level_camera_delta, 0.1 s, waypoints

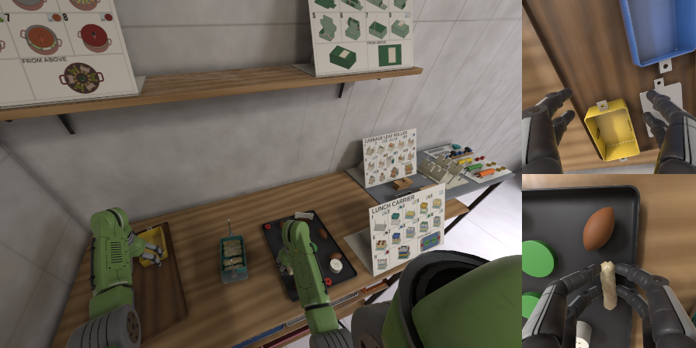R 116 815 364, 0 100 -1, -95 0 -31, 17, tips 18 -17 147, 18 16 147, -18 16 147, -18 -17 147. L -452 737 349, 0 100 0, -98 0 -17, 106, tips 18 62 147, 18 -61 147, -18 -61 147, -18 61 147. Base. Camera 1688, 0 65 76, 100 0 0

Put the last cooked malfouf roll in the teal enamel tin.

R500500500501499501484t500504499i500493498m500493498r500506498 L500500500499500500499i500500500m500500500r500500500 B500500500
